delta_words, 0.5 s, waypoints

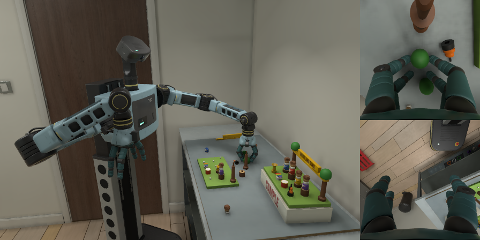R -189 382 735, 0 100 0, 42 0 91, 112, tips 19 -66 131, 19 66 131, -19 66 131, -19 -66 131. L 334 617 1210, 0 100 0, -95 0 30, 32, tips 19 24 132, 19 -25 132, -19 -21 131, -19 21 131. Base. Camera 652, -1 30 95, 100 5 0

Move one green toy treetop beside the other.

R right 0 tipaway 0t500500500i500500500m500500500r500500500 L left 2 up 12 away 1 ccw 5 close 18t500482493i500526489m500521492r500480492 B500501501
